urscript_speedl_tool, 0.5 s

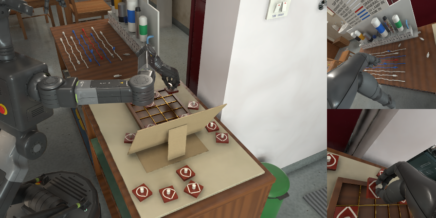R 45 819 1245, 8 100 -3, 100 -8 5, 4, tips 15 37 124, 24 58 126, 6 55 125, -10 43 56, -22 42 51. L -538 512 1482, 0 100 0, -52 0 -86, 96, tips 15 12 123, 21 -106 124, 4 -106 125, -13 -107 122, -28 -104 102. Base. Camera 926, 1 61 79, 100 -1 0

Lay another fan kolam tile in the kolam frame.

speedl(in_tool([-0.044, -0.100, 0.045, -0.07, -0.03, 0.03]), a=5) # right
rq_move(255) # right
set_thumb([0.000, -0.004, 0.001]) # right
set_index([-0.001, -0.002, -0.001]) # right
set_middle([0.000, 0.003, 0.002]) # right
set_ring([0.000, 0.000, 0.000]) # right
set_little([-0.001, 0.002, -0.003]) # right
speedl(in_tool([0.000, 0.000, 0.000, 0.00, 0.00, 0.00]), a=5) # left
rq_move(0) # left
set_thumb([0.000, 0.000, 0.000]) # left
set_index([0.000, 0.000, 0.000]) # left
set_middle([0.000, 0.000, 0.000]) # left
set_ring([0.000, 0.000, 0.000]) # left
set_little([0.000, 0.000, 0.000]) # left
set_base([0.000, 0.000, 0.000])
